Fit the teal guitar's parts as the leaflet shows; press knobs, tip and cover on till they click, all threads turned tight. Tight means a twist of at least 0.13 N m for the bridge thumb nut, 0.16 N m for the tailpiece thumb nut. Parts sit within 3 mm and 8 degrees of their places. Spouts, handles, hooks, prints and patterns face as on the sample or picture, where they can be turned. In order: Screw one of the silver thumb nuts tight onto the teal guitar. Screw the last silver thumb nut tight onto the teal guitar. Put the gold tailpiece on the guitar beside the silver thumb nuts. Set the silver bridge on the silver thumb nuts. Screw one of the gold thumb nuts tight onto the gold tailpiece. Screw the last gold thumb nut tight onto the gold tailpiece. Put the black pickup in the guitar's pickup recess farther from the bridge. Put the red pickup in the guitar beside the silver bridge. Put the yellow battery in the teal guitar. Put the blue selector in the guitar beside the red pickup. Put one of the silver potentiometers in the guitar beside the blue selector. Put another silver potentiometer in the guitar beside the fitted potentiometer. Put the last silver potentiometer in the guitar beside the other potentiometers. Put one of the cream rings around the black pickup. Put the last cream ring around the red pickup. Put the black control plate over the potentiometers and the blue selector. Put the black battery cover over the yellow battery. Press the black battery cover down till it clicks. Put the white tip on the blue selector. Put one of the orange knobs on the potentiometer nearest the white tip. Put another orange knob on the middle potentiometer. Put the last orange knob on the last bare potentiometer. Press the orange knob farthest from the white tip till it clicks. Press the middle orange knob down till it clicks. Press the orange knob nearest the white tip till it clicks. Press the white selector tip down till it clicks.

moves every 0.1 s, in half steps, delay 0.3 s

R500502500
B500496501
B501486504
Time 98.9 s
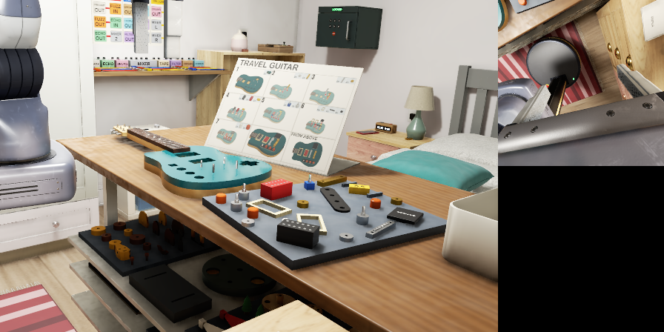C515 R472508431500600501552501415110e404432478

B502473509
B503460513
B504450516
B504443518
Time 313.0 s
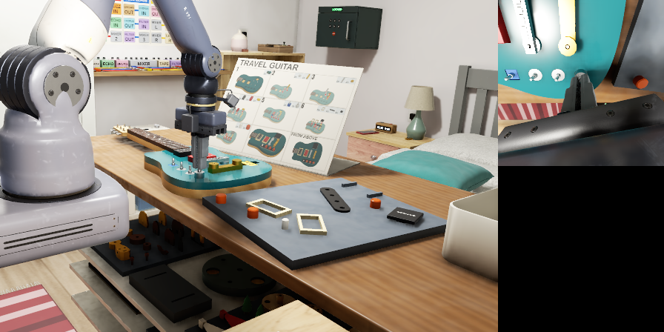C515 R480573513499600500581500442004e452443481

R497510501
hold
hold
R497504501500500500524
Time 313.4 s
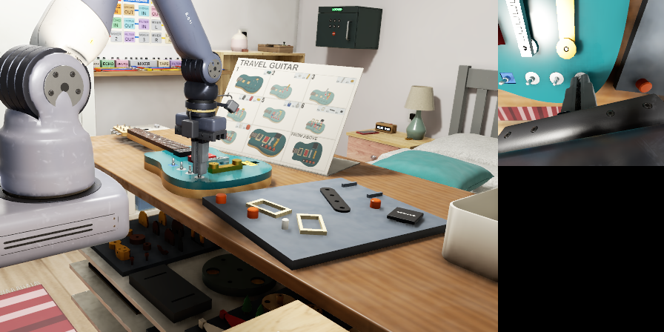C515 R480576513499600500581500442004e454444483

hold
hold
hold
hold
hold
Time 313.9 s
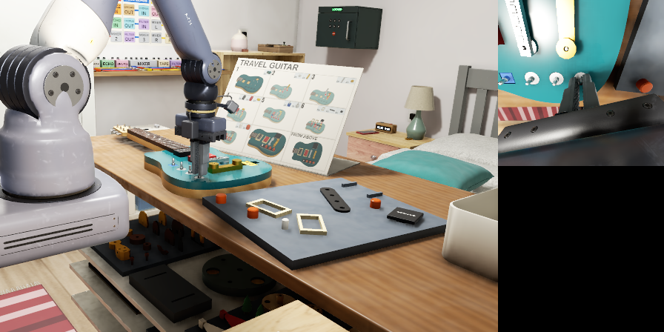C515 R480576513499600500581500442014e454444483

R499494502
R499482502
R509468491500502500500
R529458474500504500500
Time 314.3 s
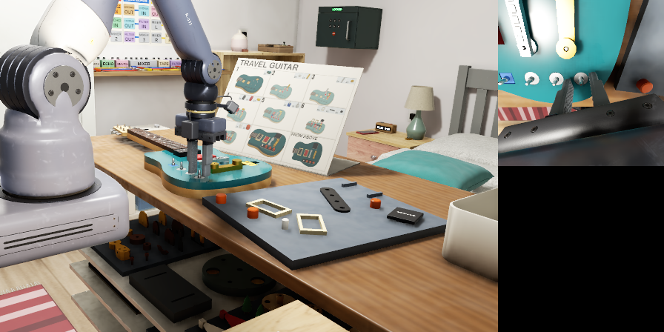C515 R480576513499600500581500442028e454444483

R550464456500508500500
R567478440500510500500
R576490431498512499500
R578498430498512499500
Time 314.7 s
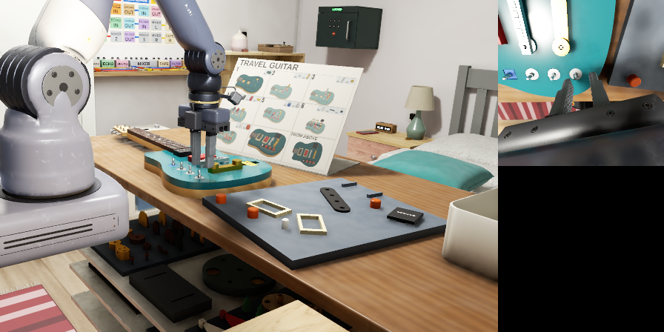C515 R483569510499600500581501441028e452441477

R578504430498512499500
R579512428498512499500
R571524435498510499500
R559540447498508499500
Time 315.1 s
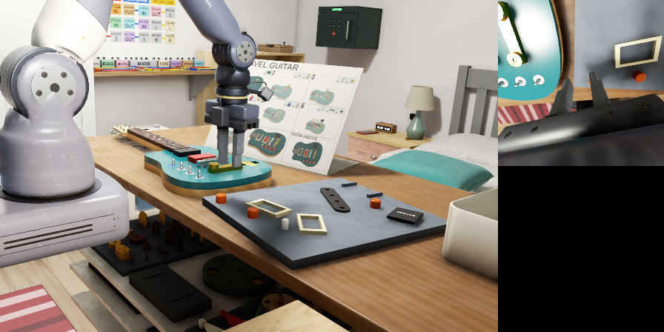C515 R499566496499600500575501434028e457440469

R541546463499506497500
R520540483499504497500
R505526496
R499512502
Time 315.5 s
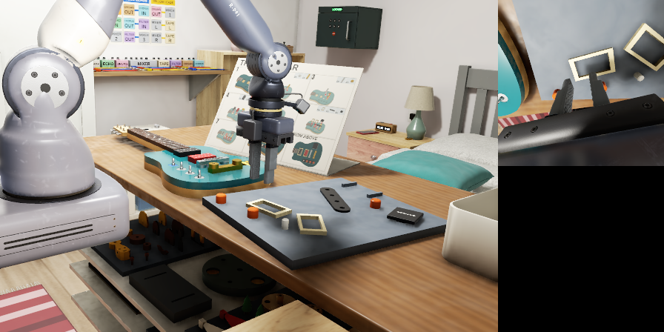C515 R515570482499600500570501429028e468444464

R497504501500500500500
hold
hold
R496504503500500500540
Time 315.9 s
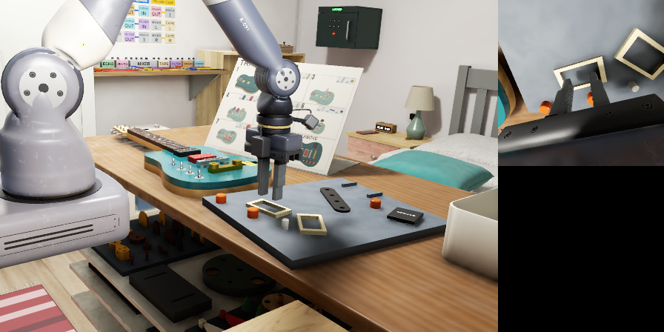C515 R518576480500600500569500427028e473448464

R496506503500500500540
R497508501500500500540
R498508499500500500540
R498508499500500500540
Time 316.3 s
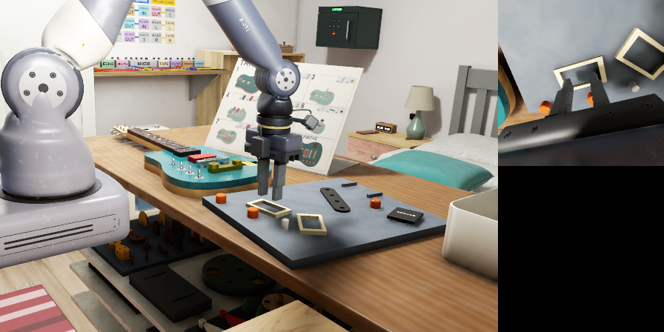C515 R518576480499600500569501427031e474448464

R497510501498500499538
R497512501
R497514501500500500500
R497518501
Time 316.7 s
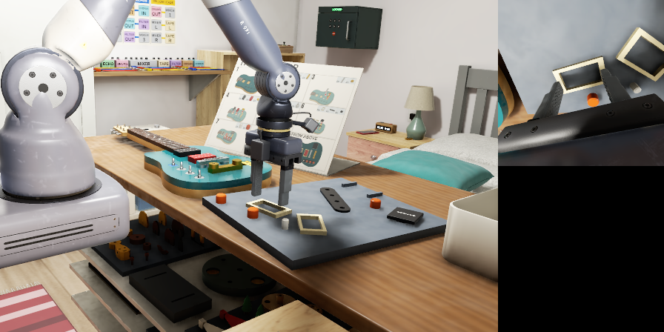C515 R518578479499600500569501427067e475449465

R497520501
R497514501
hold
hold
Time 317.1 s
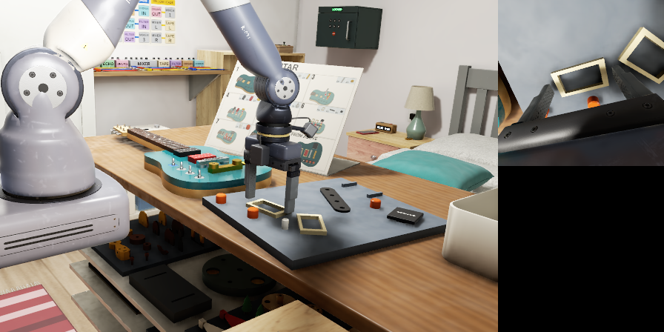C515 R518581479499600500569501427096e477450465

hold
hold
R499502502500500500479
hold
R497502501
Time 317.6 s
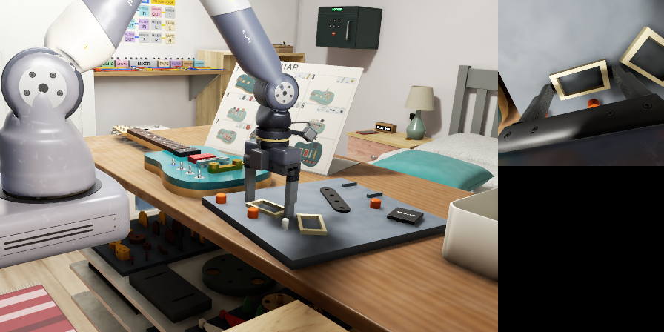C515 R518582479499600500569501427096e478451466

hold
R497500501
R497488501
R496472503500498500493
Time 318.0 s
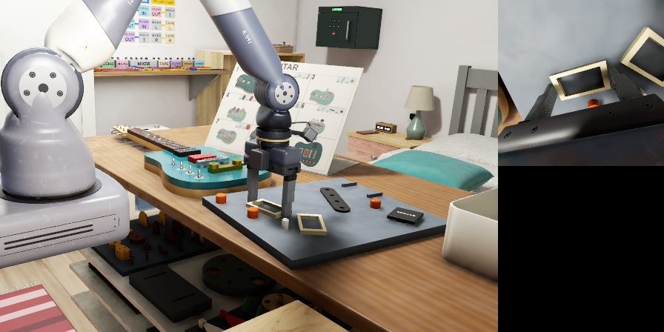C515 R518582479499600500569501427082e478451466

R490450515500492500500
R481436533500486500500
R465444559500474500500
R452460581500462500500
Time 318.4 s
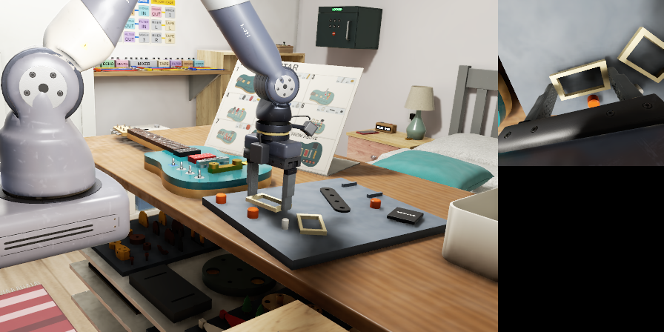C515 R517578480499600500570501428082e476449465

R445482591500456500500
R443494594500454500500
R445502595500454500500
R444502597502454501500
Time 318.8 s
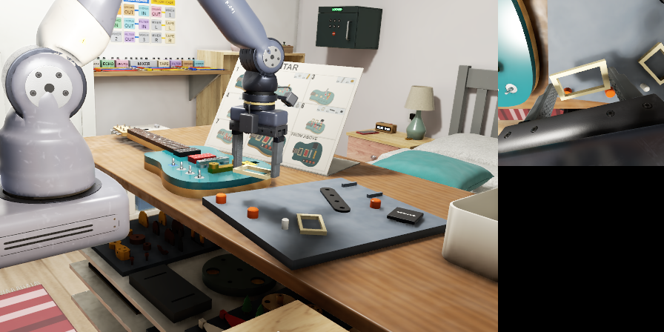C515 R509567494500600500584500446082e464443468

R444502597502454501500
R443502594500454500500
R445504595500454500500
R445504595502454501500
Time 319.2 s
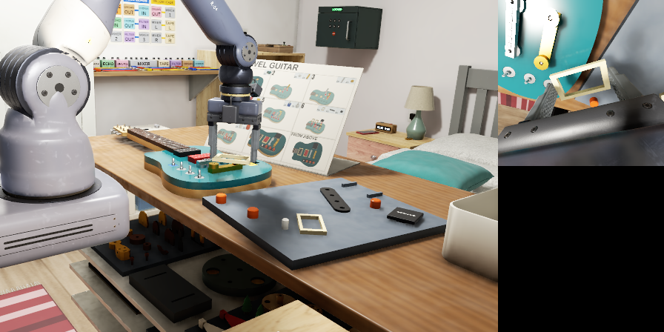C515 R497566514500600500598500479082e458443477

R442502596502454501500
R442502596500454500500
R443504594500454500500
R445508595502454501500
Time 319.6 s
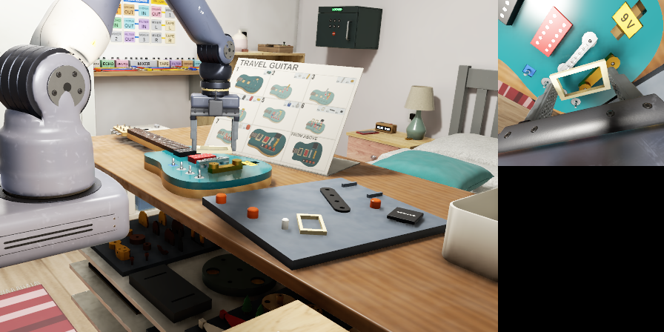C515 R484566535500600499599500515082e453447488

R450516585502458501500
R456524572500464500500
R472526546500478500500
R486526522500490500500
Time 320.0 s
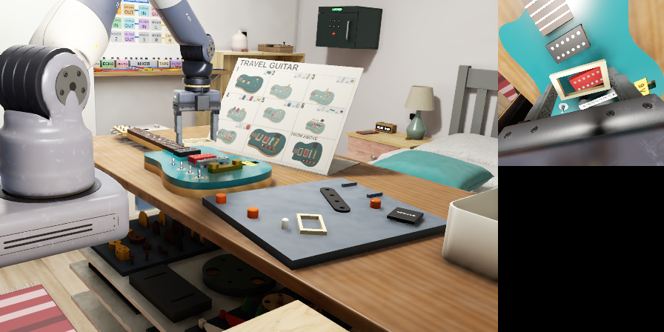C515 R472567556500600499588500548082e448452499

R496516507
R497508501
hold
hold
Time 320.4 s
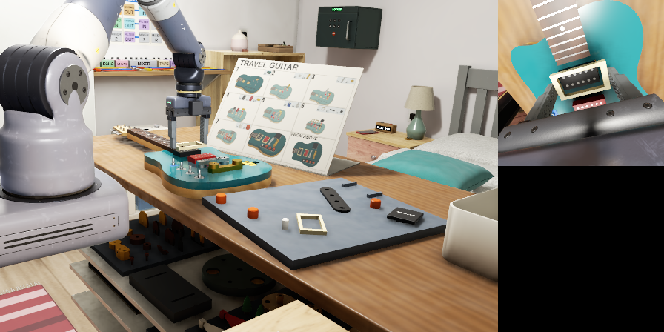C515 R467573564500600499580501561082e446458507

R495504502
R493506501502500501500
R495508502
R497510501
R497512501
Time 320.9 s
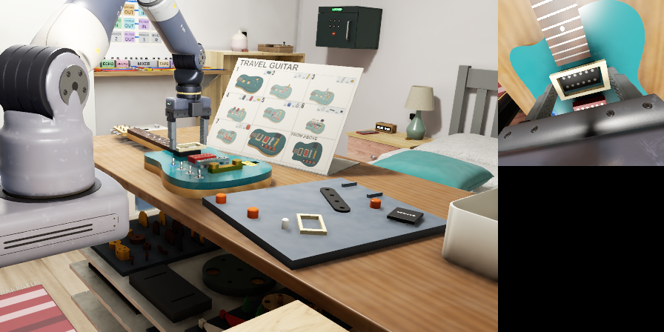C515 R467573564500600499580500560082e446459507

R497514501
R499516502
R499516502
hold
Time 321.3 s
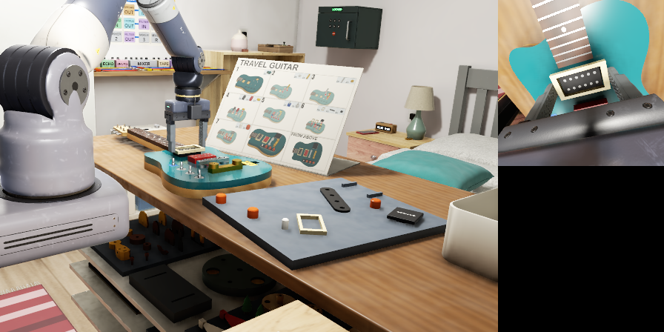C515 R466575564499600500580500560082e446459508

R497504501
hold
hold
R499504502500500500510
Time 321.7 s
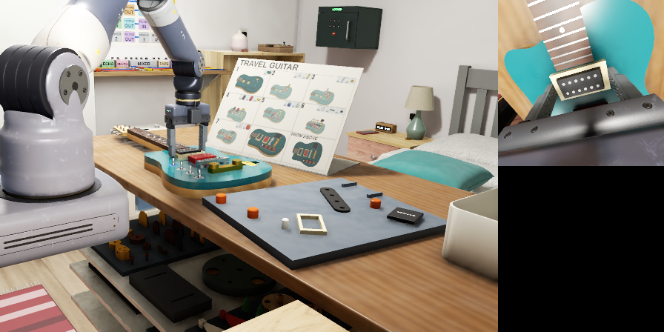C515 R466577564499600500580500560082e446461509

R499504502500500500508
hold
hold
R497494501
R497480501
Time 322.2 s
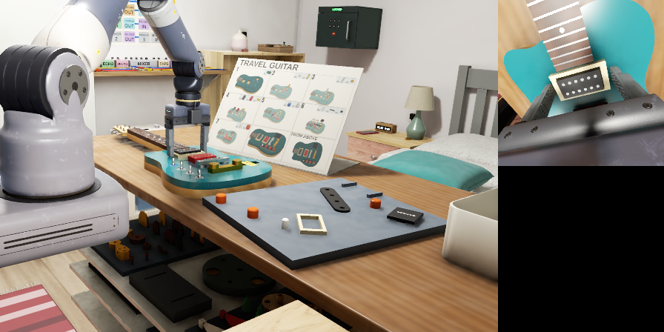C515 R466578564499600500580501560090e446461509

R505466489500502500500
R520452470500506500500
R535454444500510500500
R549468422500514500500
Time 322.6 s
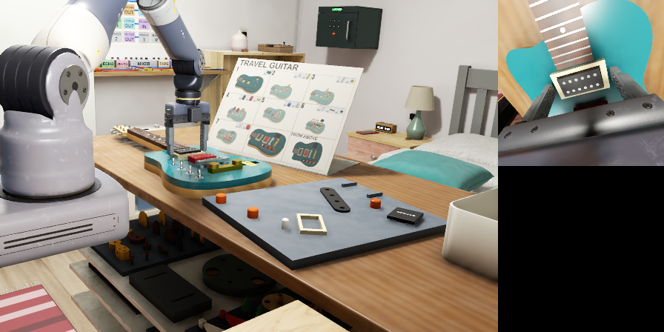C515 R466576564499600500580501560090e446460508

R556486412498518499500
R559498411498518499500
R560502409498516499500
R561502408498516499500
